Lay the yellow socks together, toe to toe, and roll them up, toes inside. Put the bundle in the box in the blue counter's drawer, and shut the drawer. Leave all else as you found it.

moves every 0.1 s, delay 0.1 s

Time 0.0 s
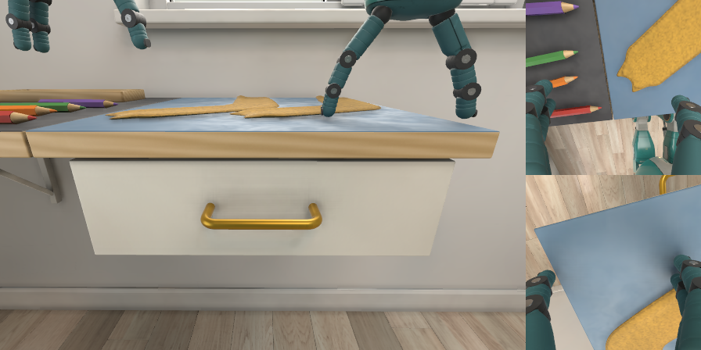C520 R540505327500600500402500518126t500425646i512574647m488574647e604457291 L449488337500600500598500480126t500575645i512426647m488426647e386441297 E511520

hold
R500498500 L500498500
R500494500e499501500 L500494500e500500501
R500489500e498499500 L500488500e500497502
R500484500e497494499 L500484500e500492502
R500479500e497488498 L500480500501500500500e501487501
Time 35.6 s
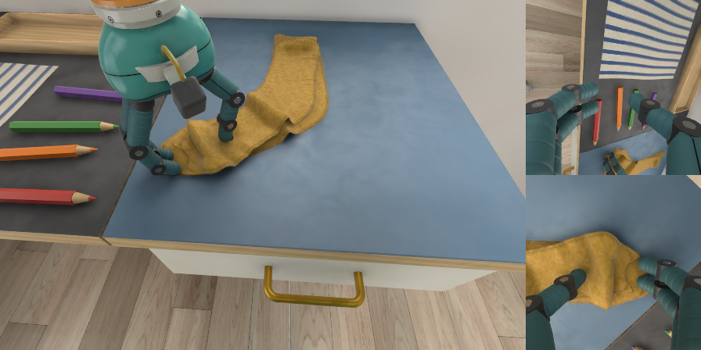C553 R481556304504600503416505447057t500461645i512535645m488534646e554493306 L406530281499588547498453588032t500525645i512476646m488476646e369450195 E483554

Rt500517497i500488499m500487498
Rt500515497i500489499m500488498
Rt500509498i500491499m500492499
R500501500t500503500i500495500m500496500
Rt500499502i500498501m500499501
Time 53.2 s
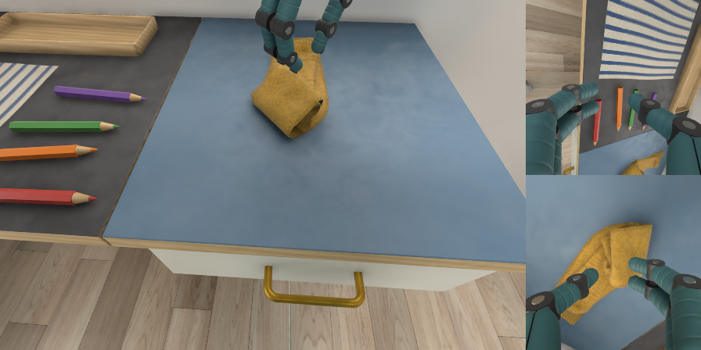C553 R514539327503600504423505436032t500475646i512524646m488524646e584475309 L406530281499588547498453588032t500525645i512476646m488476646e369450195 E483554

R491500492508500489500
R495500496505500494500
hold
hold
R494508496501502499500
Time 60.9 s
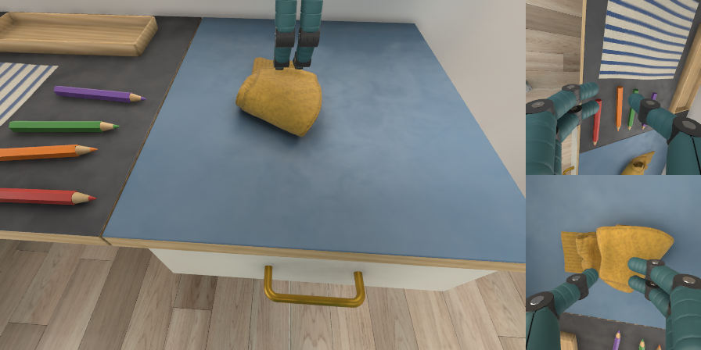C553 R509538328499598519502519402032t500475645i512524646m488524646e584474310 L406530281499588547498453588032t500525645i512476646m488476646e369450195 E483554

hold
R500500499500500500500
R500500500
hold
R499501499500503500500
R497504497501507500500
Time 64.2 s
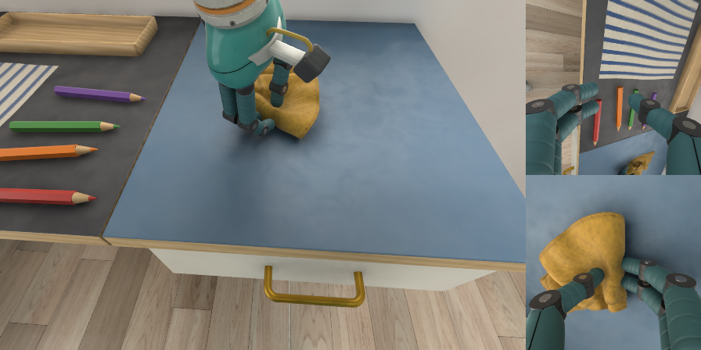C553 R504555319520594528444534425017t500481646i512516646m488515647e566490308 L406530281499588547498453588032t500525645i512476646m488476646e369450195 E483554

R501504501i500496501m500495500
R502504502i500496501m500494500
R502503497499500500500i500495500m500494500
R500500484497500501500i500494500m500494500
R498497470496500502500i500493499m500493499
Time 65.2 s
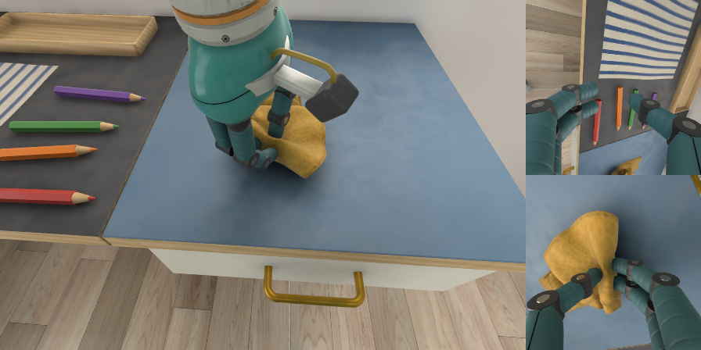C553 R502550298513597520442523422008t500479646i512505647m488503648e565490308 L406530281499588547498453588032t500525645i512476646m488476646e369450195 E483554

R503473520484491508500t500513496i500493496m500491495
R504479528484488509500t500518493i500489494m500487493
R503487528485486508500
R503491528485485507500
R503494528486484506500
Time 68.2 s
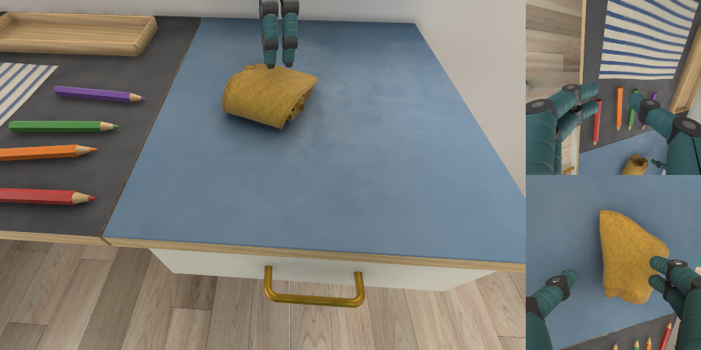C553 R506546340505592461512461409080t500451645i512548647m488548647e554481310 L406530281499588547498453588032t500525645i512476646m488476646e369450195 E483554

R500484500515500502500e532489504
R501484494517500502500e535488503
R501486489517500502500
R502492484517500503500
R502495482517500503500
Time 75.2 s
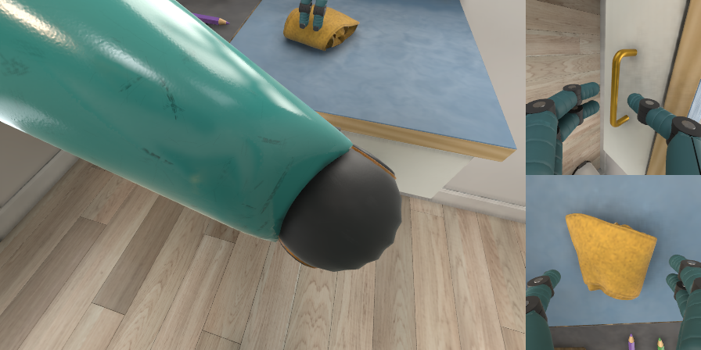C553 R529544377503600507460507409120t500431646i512569647m488568647e569476312 L525577308521572566521431569031t500524645i512477646m488477647e453487274 E483554

R501523500t500504501i500497501m500497501 L503512511e507508497
R500520500500500500500t500498499i500501499m500501499 L503510509
R501518500 L502509508
R500511500 L501505505
hold
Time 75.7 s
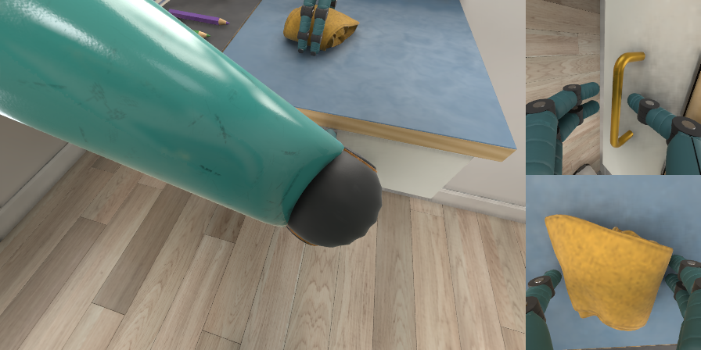C553 R529555377502600504460505409119t500431646i512568647m488568647e563481311 L526583314521572566521431569031t500524645i512477646m488477647e457491272 E483554

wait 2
Rt500505500i500496500m500496500 L500500500t500496500i500504500m500505500
Rt500513500i500488500m500488500
Ri500488500m500488500 Lt500496500i500505500m500506500
Rt500509500i500489500m500489500 Lt500496500i500505500m500506500
Rt500505500i500488500m500488500 Lt500496500i500505500m500506500
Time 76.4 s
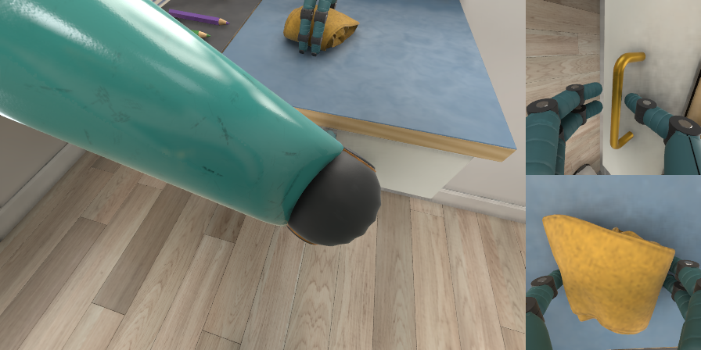C553 R529556377502600505460505409101t500441646i512559647m488559647e563482310 L526583314521572566521431569023t500521645i512480646m488481647e457491272 E483554

Rt500504500i500488500m500488500 Lt500496500i500505500m500506499
Rt500505500i500488500m500488500 Lt500496500i500505500m500506499
Rt500506500i500488500m500488500 Lt500496500i500505500m500505500
Rt500508500i500488500m500488500 Lt500496500i500505500m500504500
Rt500509500i500488500m500488500 Lt500496500i500505500m500504500
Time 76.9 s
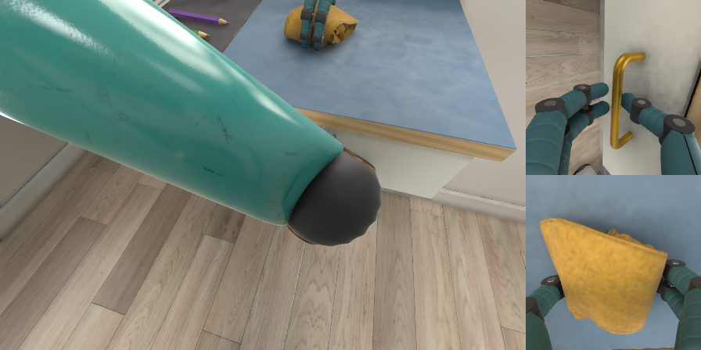C553 R529556377502600505460505409078t500448646i512543647m488543647e563482310 L527583314521572566521431569010t500515645i512487647m488489646e457491272 E483554

Rt500509500i500488500m500488500 Lt500496500i500505500m500505500
Rt500509500i500489500m500490500 Lt500501500i500505500m500505500
Rt500510500i500495500m500495500 Lt500499500i500501500m500500499
Rt500512500i500496500m500496500 Lt500494497i500503498m500502498
Rt500512500 Lt500486494i500507496m500507496
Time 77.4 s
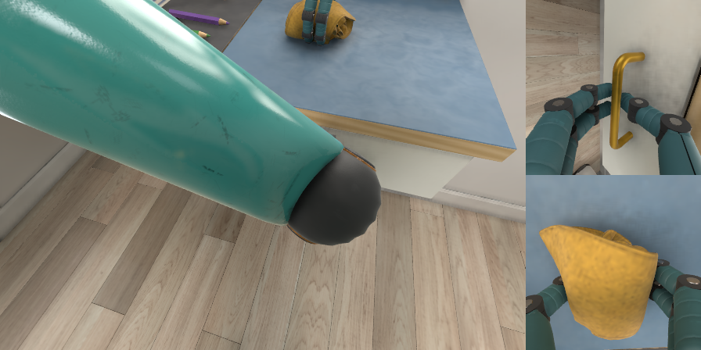C553 R529556377502600505460505409051t500460646i512528647m488529647e563482310 L526583314521572566521431569002t500514646i512494647m488495646e457491272 E483554

Rt500504499i500494499m500495499 Lt500480490i500513493m500513494
Rt500511497i500486497m500487497 Lt500481490i500512494m500513494
Rt500518494i500480495m500480495 Lt500482491i500512494m500512494
Rt500517495i500484496m500484496
Rt500510497i500491498m500490498 Lt500484492
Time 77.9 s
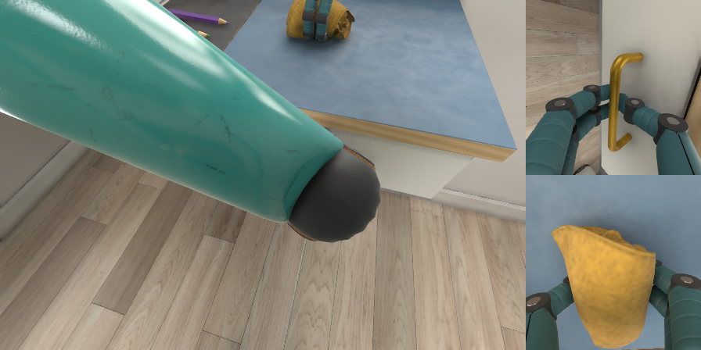C553 R529556377502600505460505409026t500475644i512518645m488518645e563482310 L527583315521572566521431569000t500508643i512497644m488498644e457491272 E483554

Rt500504500i500495500m500496500 L500499496500500500500
Rt500501501i500498501m500498501
Rt500500501i500498501m500499501
hold
Rt500501500i500498500m500499500
Rt500501500
Rt500501500i500499500m500499500 L499500494
Rt500501500 L496500483498500501500
Rt500501500 L492500470495500501500
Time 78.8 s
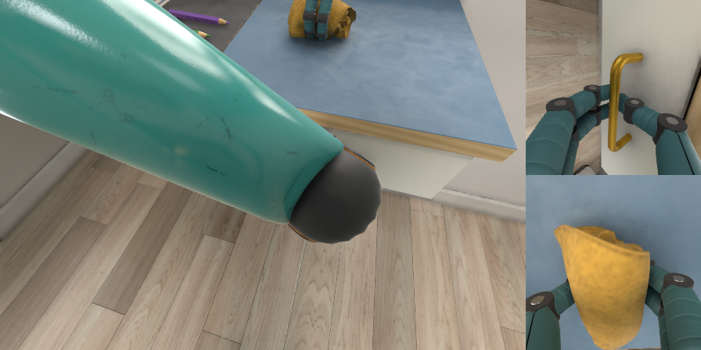C553 R529556377502600505460505409023t500475645i512515647m488515646e563481310 L526583314521572566521431569000t500508644i512498644m488498644e457492272 E483554

R499500499m500499500 L489499461493500502500e489493504
Rt500501500 L487499456492500502500e490493504
Ri500499500 L487499454492500502500e490495502
R500500500 L487499453492500503500e490498501
Rt500501500 L486499453492500503500e492499500
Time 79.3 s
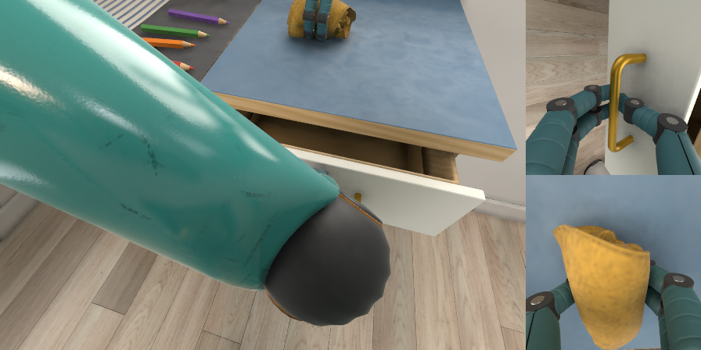C553 R529556377502600505460505409024t500474646i512516647m488516647e562482310 L521583295518580557524440577000t500508644i512498644m488498644e452489273 E483554

L486500453492500502500e492500500
L486499453492500502500e493501499
L487499454492500503500e494503499
L488499458493500503500e496504499
R500499499 L490499465494500502500e497503499
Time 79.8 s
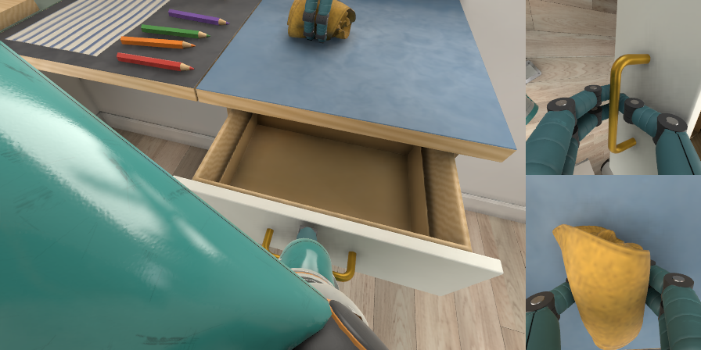C553 R529556377502600505460505409024t500474646i512516647m488516647e562482310 L514583273514588546526452584000t500508644i512499644m488499644e448490273 E483554

L493499477496500501500
R500498500
hold
L499499495499500500500
hold
R499497499
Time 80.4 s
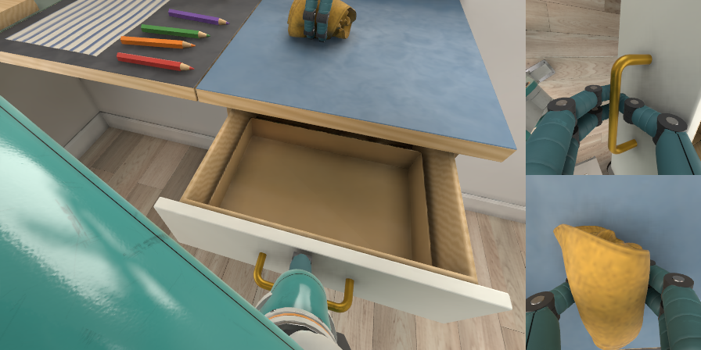C553 R529556377502600505460505409025t500474646i512516647m488516647e562481310 L512583267513590542526456586000t500507644i512499644m488499644e448491273 E483554

R498490495500499500500
R498481491501498500500
R497472487501496500500
R496466484500495500500
R495463483500495500500
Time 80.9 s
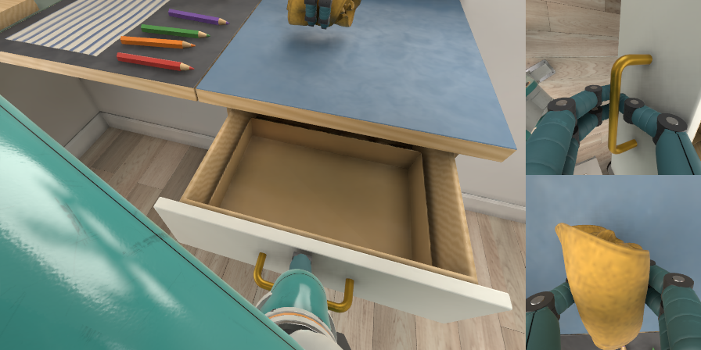C553 R528546373502600506464506407025t500474646i512516647m488516647e570479311 L512583267513590542526456586000t500507644i512499644m488500644e447491273 E483554

R495464484500496499500
R496470487500496499500
R497478490500497500500
R498489494
Lt500483491i500509496m500510495
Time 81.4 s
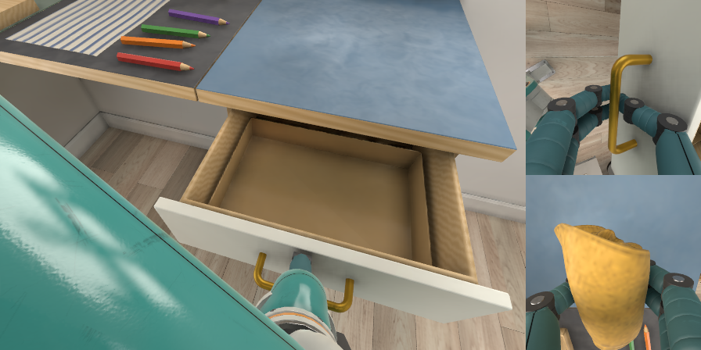C553 R526531367502600507470507405025t500474646i512516647m488516647e578472311 L512583267513590542526456586000t500507644i512499644m488500644e447491273 E483554

hold
R500499500
hold
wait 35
R501502485e512499498
R502504469499500500500e523501495
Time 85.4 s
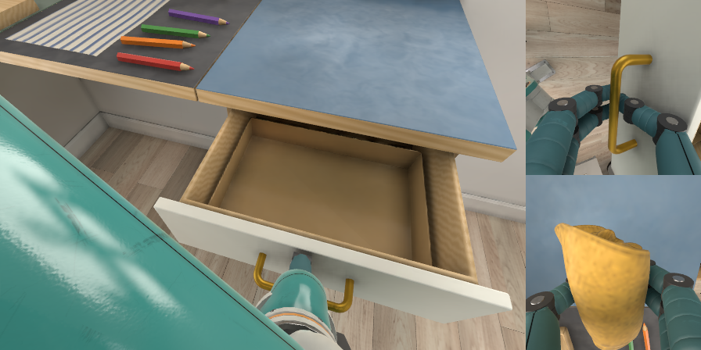C553 R526531367502600507470507405025t500474646i512516647m488516647e578471311 L512583267513590542526456586000t500507644i512499644m488500644e447491273 E483554

R504507456498500501500e529504492
R505508450
R506508447498500500500
R505508446497500500500 Lm500511494
R505508446
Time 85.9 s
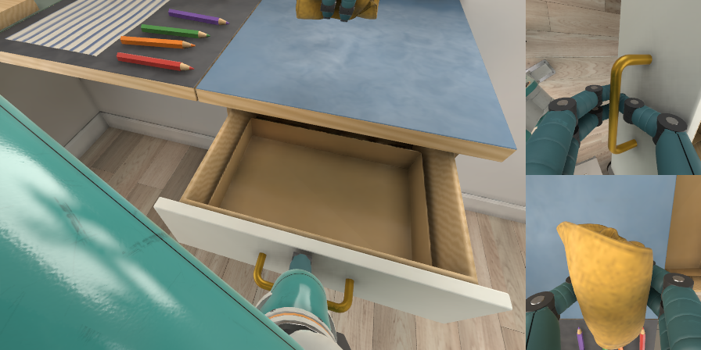C553 R528534344502600505470506405025t500474646i512516647m488516647e593473307 L512583267513590542526456586000t500507644i512499644m488500644e447491273 E483554

R505508446498500501500
R505508446497500501500
R505509446
R505515449498499500500
R504523453498499500500
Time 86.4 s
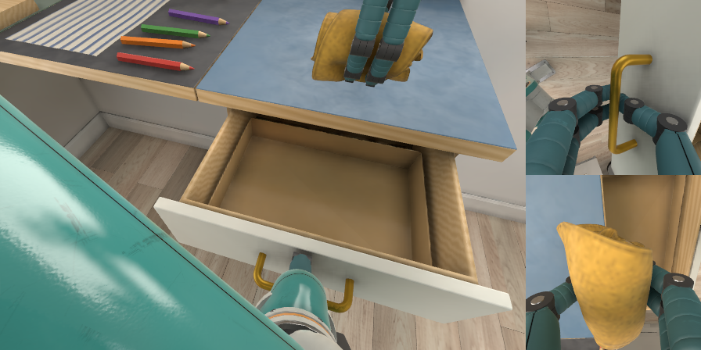C553 R530539315501600502470502405025t500474646i512516647m488516647e603476301 L512583267513590542526456586000t500507644i512499644m488500644e447491273 E483554

R503535466498500500500
R502545479
R501551490
R500553497
R500551500
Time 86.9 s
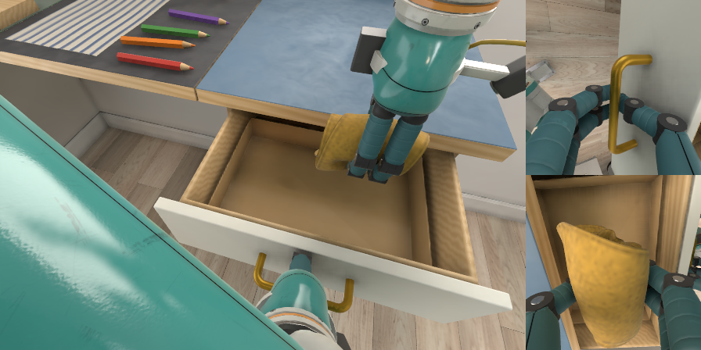C553 R532559300501600500470500405025t500474646i512516647m488516647e605488296 L512583267513590542526456586000t500507644i512499644m488500644e447491273 E483554

R500546500
R500537499
R500529499
R500523500
R500521499
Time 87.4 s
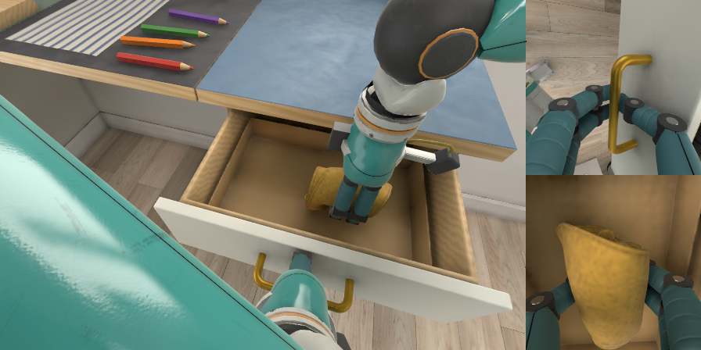C553 R532582300501600500470500405025t500474646i512516647m488516647e602500292 L512583267513590542526456586000t500507644i512499644m488500644e447491273 E483554

R499513500
hold
R500499500
hold
hold
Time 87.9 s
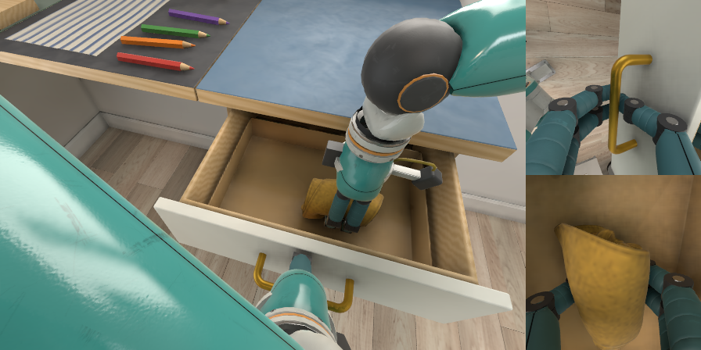C553 R532588300500600500470500404025t500474646i512516647m488516647e600503291 L512583267513590542526456586000t500507644i512499644m488500644e448491273 E483554

hold
Rt500499500i500501500m500502500
Rt500491500i500513501m500513501
Rt500482500i500526500m500526501
Rt500481500i500528500m500527500
Ri500520499m500520499
hold
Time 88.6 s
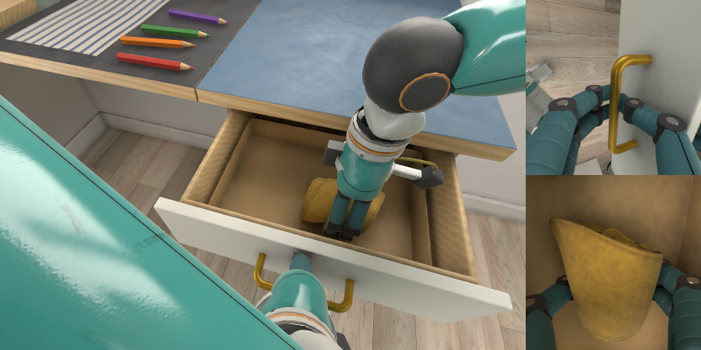C553 R532588300500600500470500405059t500459646i512536648m488536648e601503291 L512583267513590542526456586000t500507644i512499644m488500644e447491273 E483554

hold
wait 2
R500499500
hold
R500498499
hold
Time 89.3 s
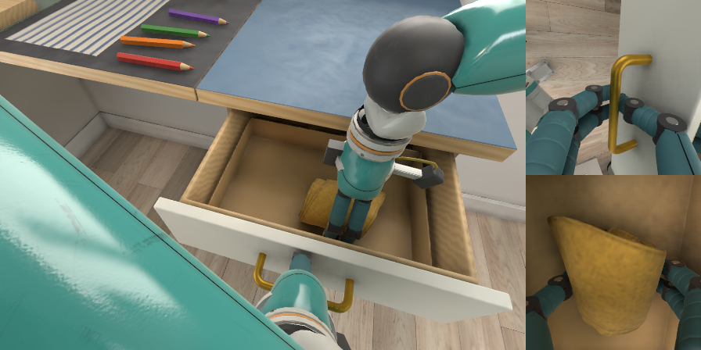C553 R532587300500600500470500405076t500453646i512546647m488546647e601502291 L512583267513590542526456586000t500507644i512499644m488500644e447491273 E483554

hold
R499499500
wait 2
R500499499
hold
R500499500
R500499500
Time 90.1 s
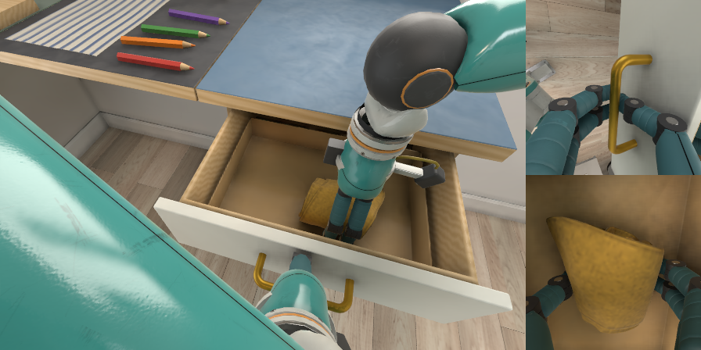C553 R532587300500600500470500405076t500453646i512546647m488546647e601502291 L512583267513590542526456586000t500507644i512499644m488500644e447491273 E483554

R500498500
R500492499
R500480499
R500468500
R500458500
R501453498
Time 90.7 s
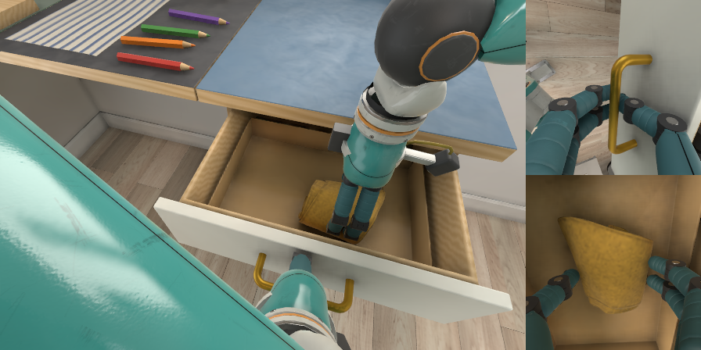C553 R532578300500600500470500405076t500453646i512546647m488546647e602498292 L512583267513590542526456586000t500507644i512499644m488500644e447491273 E483554

R505451496
R514455492
R523461487
R530467483
R534471481
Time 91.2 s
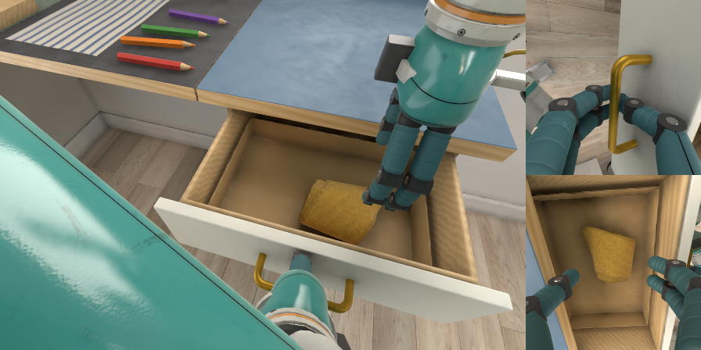C553 R538554296500600500470501404076t500453646i512546647m488546647e611484293 L512583267513590542526456586000t500507644i512499644m488500644e448491273 E483554

R530477483
R521486488499500500500
R511491492e514498486
R509493494e514522480
R508495496500500500500e511524481
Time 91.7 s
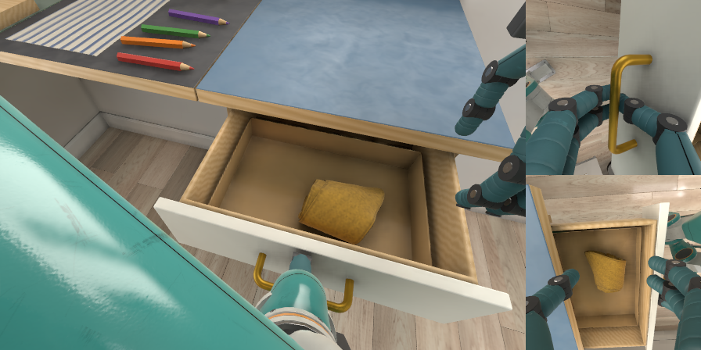C553 R551544289500600500470500404076t500453646i512546647m488546647e624472285 L512583267513590542526456586000t500507644i512499644m488500644e448491273 E483554

Re506512490
hold
R499500500
hold
hold
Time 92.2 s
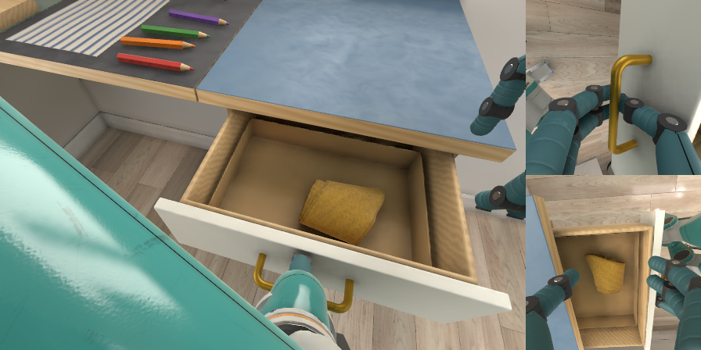C553 R553543288500600500470500404076t500453646i512546647m488546647e627479280 L512584267513590542526456586000t500507644i512499644m488500644e448491273 E483554

L500499498t500484492m500510495
L503500508502500499500t500492497i500504498m500505498
L506501520505500498500t500501500i500499500m500499500
L510501533508500498500t500504501i500498500m500499500
L513502543508500498500t500506500i500498500m500498499e507498502
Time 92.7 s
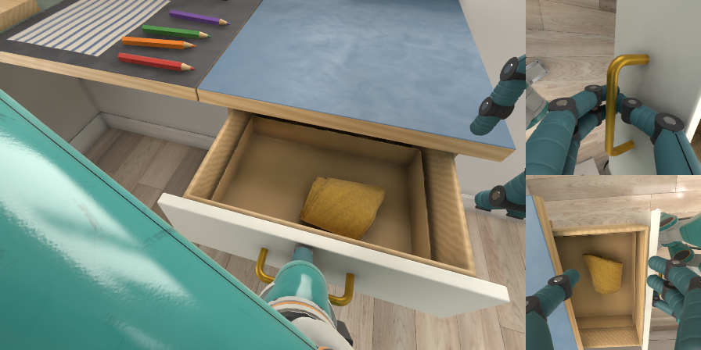C553 R553542288500600500470500404076t500453646i512546647m488546647e627479280 L513584271515587546526452584000t500506644i512498645m488498645e448491273 E483554

L514502546508500497500t500507500i500497500m500497500e508497502
L514502545508500497500t500510501i500492501m500492501e508500501
L514502545508500498500t500512502i500491502m500490502e509501499
L514502545508500498500t500514502i500492501e515497500
L513501545508500498500t500513502i500495501m500494501e525488503
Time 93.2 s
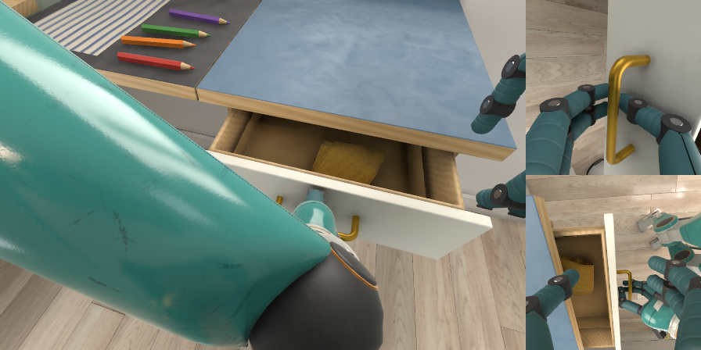C553 R553542288500600500470500404076t500453646i512546647m488546647e627478280 L520586293518579559523438575005t500512644i512490646m488490646e451492273 E483554

L512501543507500498500t500514503i500497501e530485504
L510500537505500499500t500515504e522490502
L508499529503500499500t500517505e512497500
L507498525t500517505i500499500
L506497522t500518506
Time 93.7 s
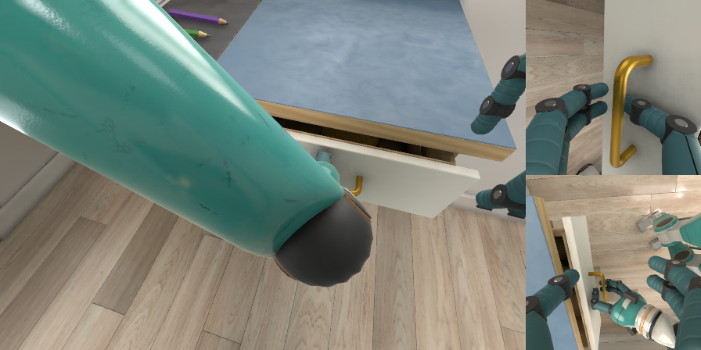C553 R553542288500600500470500404076t500453646i512546647m488546647e627478280 L525587308521573566521431570010t500513642i512486647m488486646e462488273 E483554

L505497516t500518506
Lt500519506
hold
Lt500517504
hold
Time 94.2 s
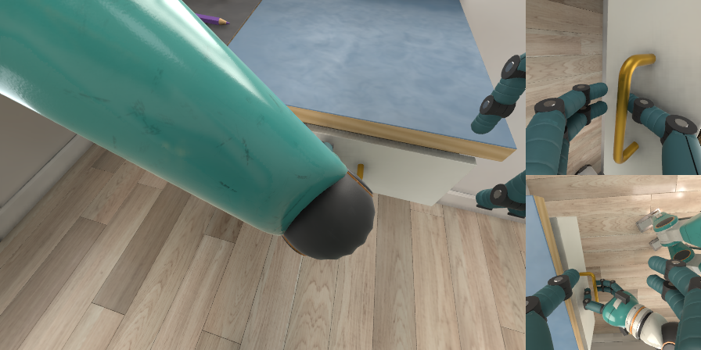C553 R553542288500600500470500404076t500453646i512546647m488546647e627478280 L526587312521573565521431570015t500518645i512486647m488486646e463489273 E483554

L501498508
L502498510
L502498511t500516504
L502497511
L503497512
L503497512t500515503
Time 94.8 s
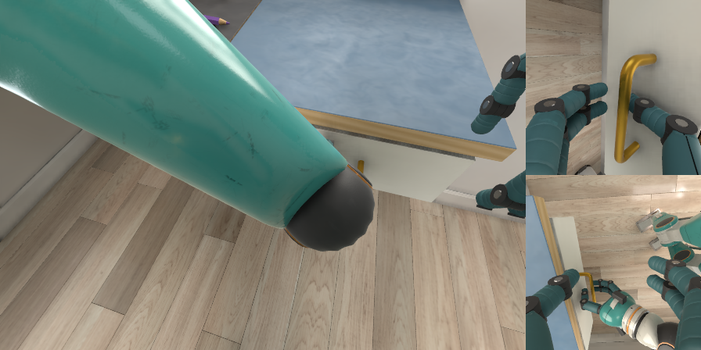C553 R553542288500600500470500404076t500453646i512546647m488546647e627478280 L527587314521573565521431570016t500519646i512486647m488486646e463489273 E483554

L502497512
L502498511t500514502
L502498512t500514503
L503498513
L500501500500500500500
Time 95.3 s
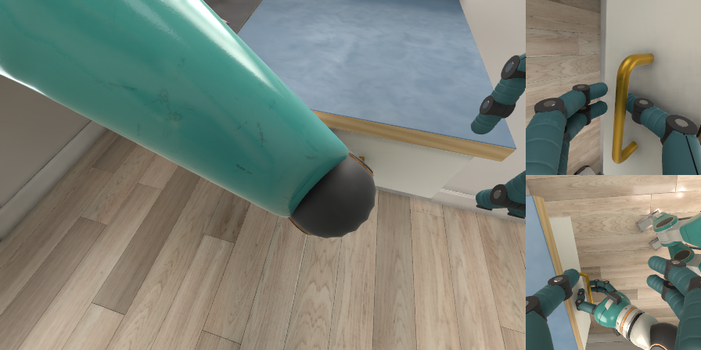C553 R553542288500600500470500404076t500453646i512546647m488546647e627479280 L528587317521573566521431569013t500516644i512486647m488486646e464489273 E483554

L499500499
hold
L501498505
Lt500512502
Lt500511502
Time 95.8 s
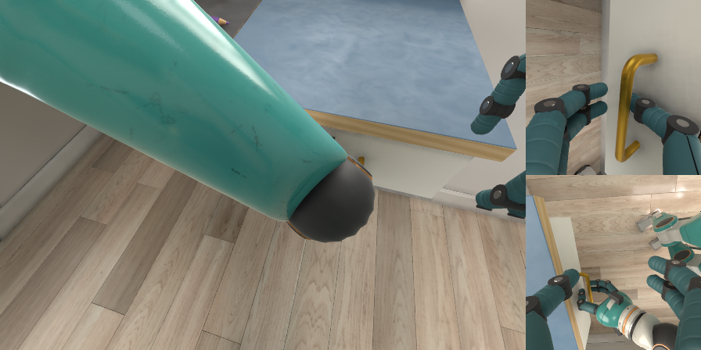C553 R553542288500600500470500404076t500453646i512546647m488546647e627479280 L527587315521573565521432570017t500520646i512486647m488486646e464489272 E483554

L500498505502500500500t500516502i500495500m500495501
L500498503t500520501i500491500m500491500
L499499501503500501500t500521501i500492500
L499499500t500520501
L499499500t500518501
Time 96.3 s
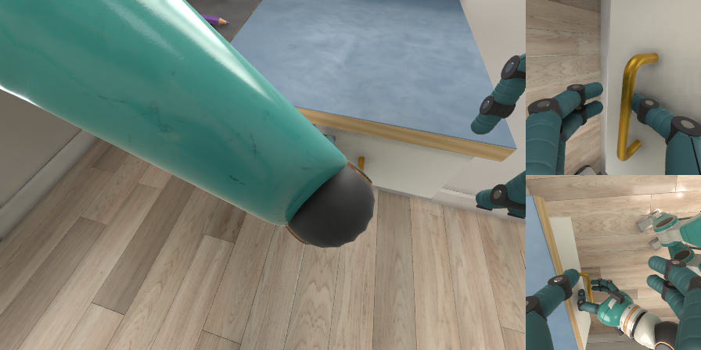C553 R553542288500600500470500404076t500453646i512546647m488546647e627478280 L527587315521572566521430568029t500525645i512479647m488480646e463490272 E483554

L498493499t500515501
L498486499t500512501
L499482498t500508501
L499481497t500504501e498483507
L498480494t500501501
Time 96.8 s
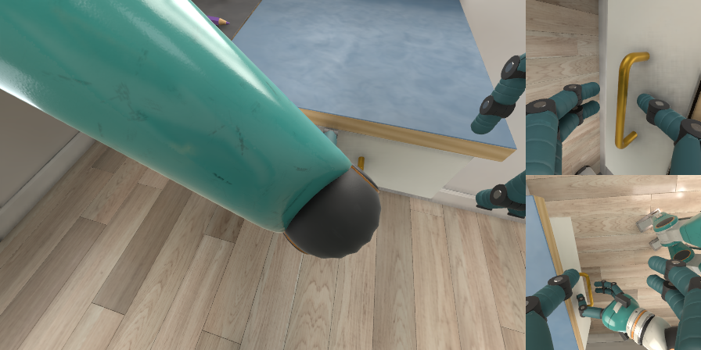C553 R553542288500600500470500404076t500453646i512546647m488546647e627478280 L526583312521571567522430568042t500536646i512477647m488477646e462487274 E483554

L496480489t500497501
L494477480t500489500
L493473472t500487499e492480506
L492474473e494480505
L494479479
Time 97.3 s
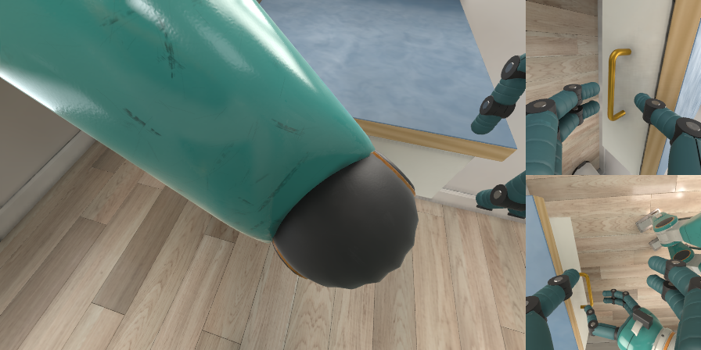C553 R553542288500600500470500404076t500453646i512546647m488546647e627478280 L524571304521571567522430568036t500530646i512477647m488477646e458477277 E483554

L496488488
L499496496
hold
hold
hold
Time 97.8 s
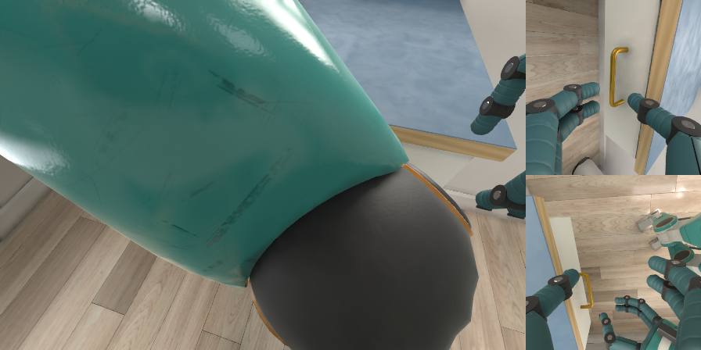C553 R553542288500600500470500404076t500453646i512546647m488546647e627479280 L522565298521571567522429568031t500525646i512477647m488477646e456473278 E483554

hold
hold
hold
hold
hold
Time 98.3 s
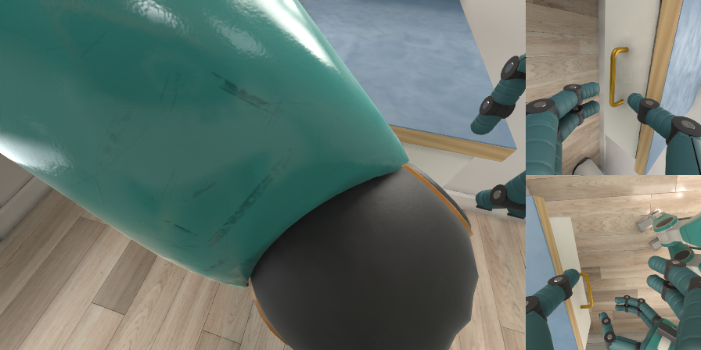C553 R553542288500600500470500404076t500453646i512546647m488546647e627479280 L522565298521571567522430568031t500525646i512477647m488477646e457473278 E483554

done
